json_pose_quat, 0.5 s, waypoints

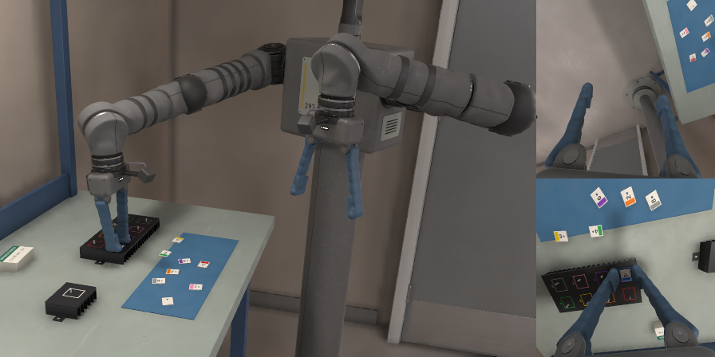R 708 -99 892, -5 8 -100, 88 48 0, 26. L 529 296 1058, 0 0 -100, -11 -99 0, 124. Camera 1305 779 1404, -74 -59 -32, -64 77 6
{"right": {"position": [0.708, -0.099, 0.892], "rotation": [0.041, -0.509, -0.860, -0.023], "gripper": 0.026}, "left": {"position": [0.529, 0.296, 1.058], "rotation": [0.000, 0.999, -0.053, 0.000], "gripper": 0.124}}

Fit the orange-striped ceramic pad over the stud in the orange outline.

{"right": {"position": [0.691, -0.045, 0.923], "rotation": [0.040, -0.466, -0.884, -0.017]}}
